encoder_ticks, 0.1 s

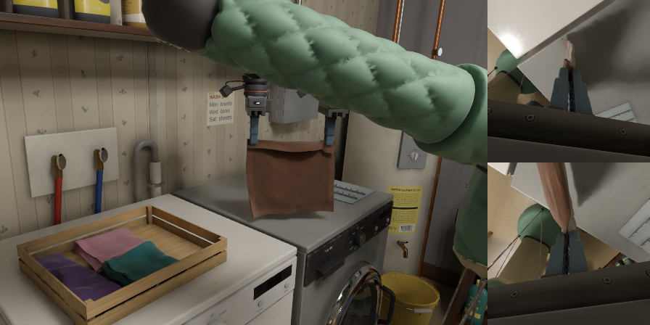R joints 102 30 -88 127 -77 90 -128, 533 23 252, 0 0 -100, 71 -70 0, 4. L joints 118 46 -111 116 107 -81 110, 682 176 250, 0 -1 -100, 71 -70 0, 4. Torso joints 654. Base. Camera 35 944 449, 64 -72 -26, -74 -67 4
3208,2385,1047,3488,1170,3075,589,4,3390,2575,781,3369,3262,1126,3302,4,654,0,0,2048

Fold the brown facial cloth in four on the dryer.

3200,2413,1044,3483,1156,3076,557,5,3378,2544,784,3339,3256,1131,3310,5,654,0,0,2048
